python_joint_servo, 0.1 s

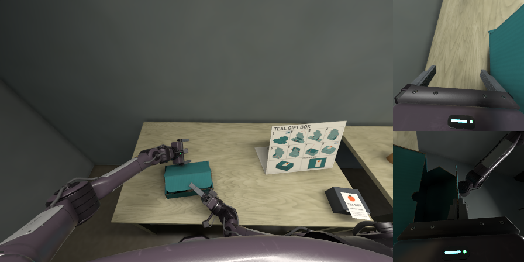R joints 4 19 -71 53 52 57 -59, 385 -17 161, 63 72 29, -42 0 91, 2. L joints 42 16 -74 52 -18 -2 -6, 610 -14 108, 47 -57 -67, -82 -1 -57, 110. Torso joints 934. Base. Camera 131 -9 861, 63 -7 -77, -11 -99 0
right.servo_j([0.067, 0.331, -1.244, 0.926, 0.905, 1.001, -1.022])
right.gripper.move(0.002)
left.servo_j([0.728, 0.287, -1.292, 0.904, -0.306, -0.039, -0.099])
left.gripper.move(0.110)
torso.move(0.934)
base.move(0.000, 0.000, 0.000)

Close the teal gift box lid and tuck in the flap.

right.servo_j([0.057, 0.286, -1.194, 0.864, 0.898, 1.067, -1.039])
right.gripper.move(0.032)
left.servo_j([0.728, 0.287, -1.291, 0.905, -0.308, -0.040, -0.098])
